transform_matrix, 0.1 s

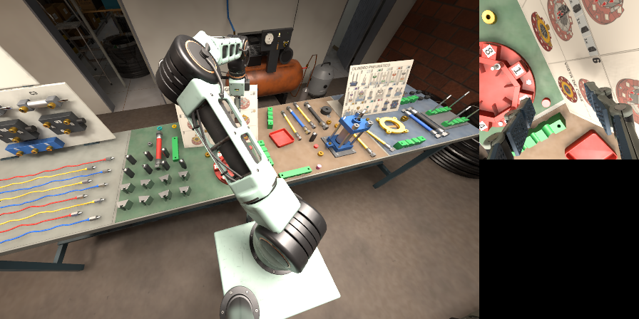R 600 -37 198, -1 0 -100, 96 -29 -1, 70. Base. Camera -10 116 704, 56 -15 -82, -26 -97 0
matrix: 0.294 0.956 -0.010 0.600 0.956 -0.294 0.005 -0.037 0.001 -0.011 -1.000 0.198; gripper: 0.070
base: 0.000 0.000 0.000

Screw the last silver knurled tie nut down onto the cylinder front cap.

matrix: 0.294 0.956 -0.010 0.600 0.956 -0.294 0.004 -0.037 0.001 -0.011 -1.000 0.198
base: 0.000 0.033 0.000
